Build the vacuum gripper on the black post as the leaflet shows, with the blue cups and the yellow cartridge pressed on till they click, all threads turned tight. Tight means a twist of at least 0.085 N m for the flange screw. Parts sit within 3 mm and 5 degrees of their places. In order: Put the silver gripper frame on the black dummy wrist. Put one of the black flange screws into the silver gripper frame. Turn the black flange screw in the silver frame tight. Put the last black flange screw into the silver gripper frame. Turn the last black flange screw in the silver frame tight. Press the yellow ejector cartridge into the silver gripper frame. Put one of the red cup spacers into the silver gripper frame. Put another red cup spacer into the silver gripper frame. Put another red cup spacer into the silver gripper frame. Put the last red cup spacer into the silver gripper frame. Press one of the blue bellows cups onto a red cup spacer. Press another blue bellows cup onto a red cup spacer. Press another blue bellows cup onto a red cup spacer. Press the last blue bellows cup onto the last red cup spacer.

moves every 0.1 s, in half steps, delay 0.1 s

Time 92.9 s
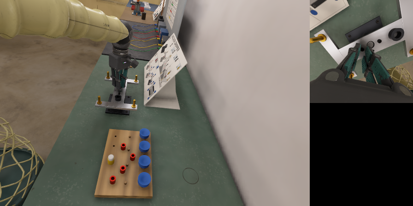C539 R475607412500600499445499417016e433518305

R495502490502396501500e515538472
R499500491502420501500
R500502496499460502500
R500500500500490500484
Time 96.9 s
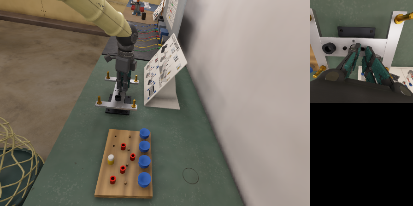C539 R481607410500600499509501600016e413491331

R495500513502382501500e541544454
R494500510502380501500e538544457
R492502510502382501500e535544460
R490502509500384500500e531544463
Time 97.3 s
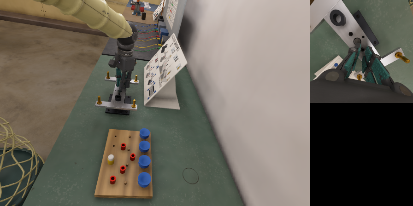C539 R480607412500600500428500569016e422500321

R487500506500384500500e529542464
R487500501501386503500e526540465
R485500499501388503500e524538466
R488502498502388501500e524540466
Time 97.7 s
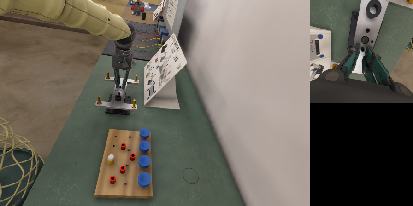C539 R478607413500600499400500490016e428509313

R489500496502390501500e521540467
R490500494501390503500e518540469
R492500493501392503500e518538470
R493500491502392501500e515536472
